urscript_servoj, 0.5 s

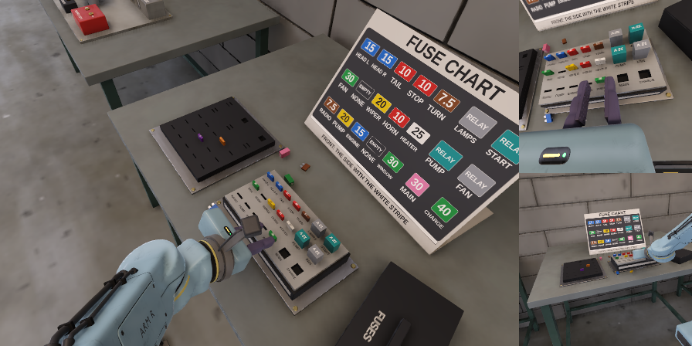R joints -56 6 1 130 -111 58 -65, 418 277 76, 91 0 -41, -1 -100 -1, 23. Torso joints 313. Base. Camera 253 67 585, 37 51 -78, 82 -57 2
servoj([-0.9782, 0.0977, 0.0102, 2.2654, -1.9297, 1.0183, -1.1370])
rq_move(175)
set_torso([0.313])
set_base([0.000, 0.000, 0.0000])

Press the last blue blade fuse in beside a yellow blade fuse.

servoj([-1.0258, 0.2036, 0.0746, 1.9004, -1.3963, 1.2665, -1.7236])
set_base([0.000, 0.000, 0.0004])
